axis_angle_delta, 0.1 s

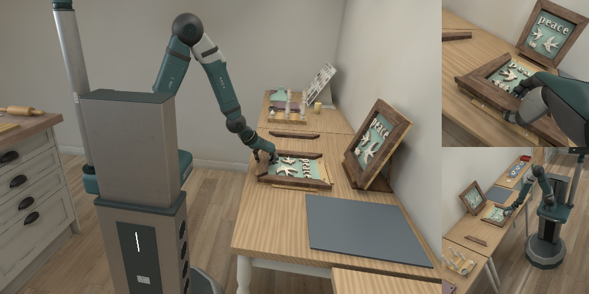R 271 -370 893, 32 0 -95, 5 -100 2, 32, tips 16 23 124, 24 70 126, 6 70 125. Base. Camera -766 -402 1432, 89 19 -42, 21 -98 1

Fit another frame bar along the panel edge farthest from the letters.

position: -0.3 0.0 -0.3; rotation: 0.84 0.26 -0.47 0.5; gripper: 1.7; thumb: 0.2 2.8 -0.9; index: -0.2 -1.5 -0.4; middle: -0.1 -1.4 -0.5
base: 0.0 0.0 0.0
